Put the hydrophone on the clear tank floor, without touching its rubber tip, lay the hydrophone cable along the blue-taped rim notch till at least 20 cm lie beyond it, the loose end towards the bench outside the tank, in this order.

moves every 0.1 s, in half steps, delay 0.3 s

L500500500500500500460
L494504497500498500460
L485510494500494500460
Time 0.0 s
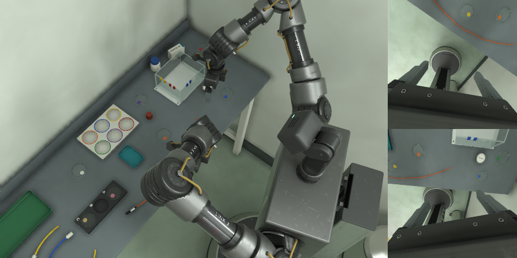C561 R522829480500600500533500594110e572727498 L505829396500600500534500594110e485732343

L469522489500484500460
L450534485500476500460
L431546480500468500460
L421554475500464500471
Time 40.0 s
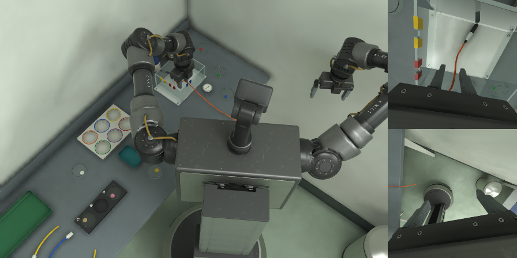C561 R633829471500600500600500492110e664728427 L491881522501600500563500578034e455775487

L498428500
L498418500500500500536
L500410500
L500404498
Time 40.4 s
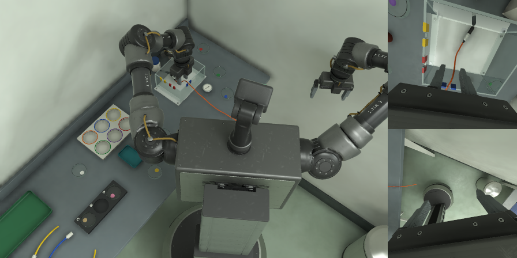C561 R633830471500600500600500492110e664728427 L491873523501600500563499577034e453769486

L500404496
L498418498
L500440498
L500466500
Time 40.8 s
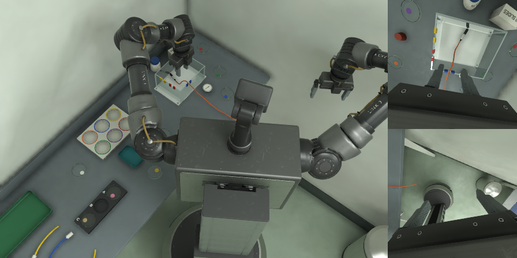C561 R633830471500600500600500492110e664728427 L491855522501600500563499577048e451757483

L500486500
hold
hold
hold
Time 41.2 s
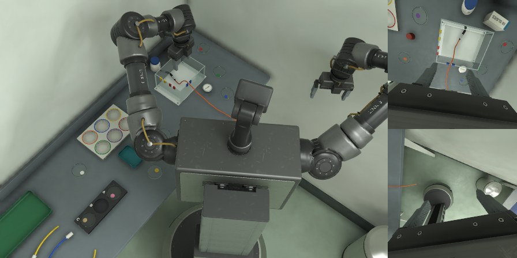C561 R633829471500600500600500492110e664728427 L491842522501600500563499577070e450749480

L500500500
hold
hold
hold
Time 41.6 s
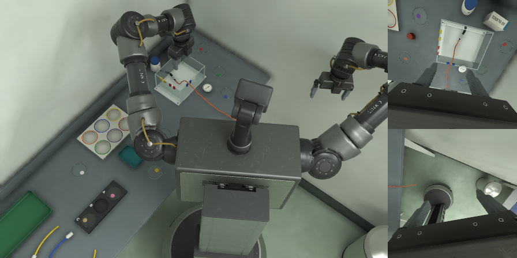C561 R633829471500600500600500492110e664728427 L490842522501600500563499577070e450749480

hold
hold
hold
hold
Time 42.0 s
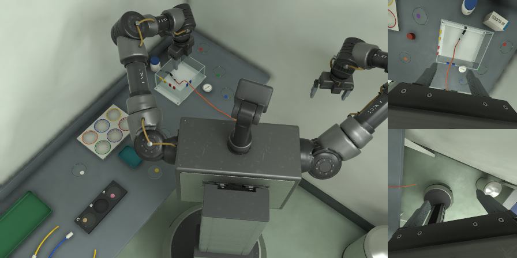C561 R633830471500600500600500492110e664728427 L490842522501600500563499577070e450749480

done
